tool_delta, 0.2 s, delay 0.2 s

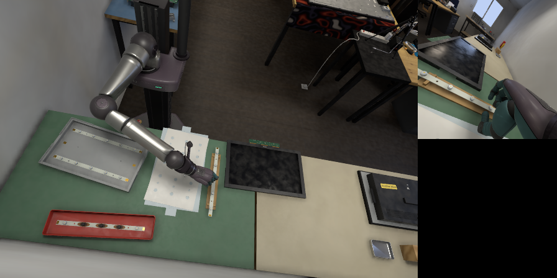R 158 1003 308, 25 97 -5, 94 -25 -23, 16, tips 17 25 106, 17 69 108, 6 44 74, -10 40 66, -21 39 60. Base. Camera 1922, 15 87 46, 99 -16 0

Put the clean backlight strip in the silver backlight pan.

R525531509498502486501t500500500i500500500m500500499r500500500l500500500 B500500500
